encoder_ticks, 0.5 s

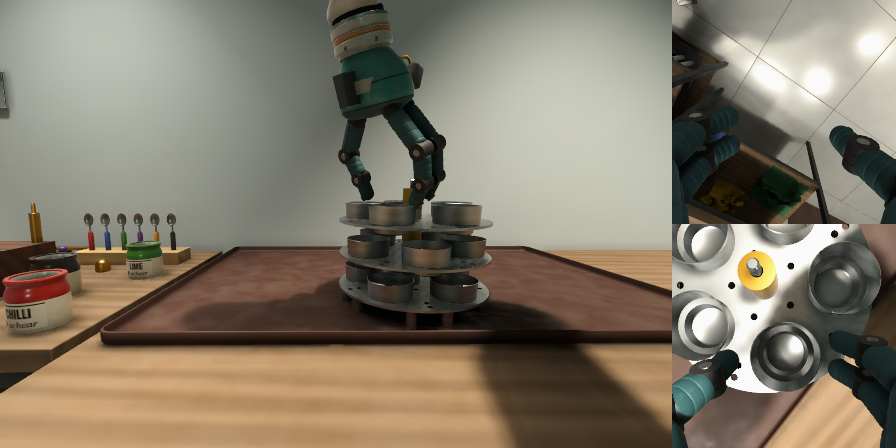R joints 19 130 16 127 -69 87 53, 364 -374 158, -2 -33 -94, -100 9 -1, 65, tips 0 -42 145, 12 40 146, -12 40 146. L joints 142 98 -103 109 -69 91 113, 456 357 176, 0 0 -100, 24 97 0, 66, tips 0 42 145, 12 -41 147, -12 -40 147. Torso joints 376. Base. Head -46 7. Camera 159 -66 160, 69 -71 -12, -72 -70 0
2261,3527,2232,3491,1266,3034,2654,65,0,-42,145,12,40,146,-12,40,146,3668,3165,871,3284,1258,3087,3336,66,0,42,145,12,-41,147,-12,-40,147,376,0,0,2048,1526,2126

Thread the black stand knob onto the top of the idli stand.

2501,3245,2192,3428,1138,3317,2405,66,0,-42,145,12,41,146,-12,40,146,3669,3166,871,3284,1258,3089,3335,67,0,43,145,12,-40,146,-12,-41,147,375,0,0,2048,1528,2126
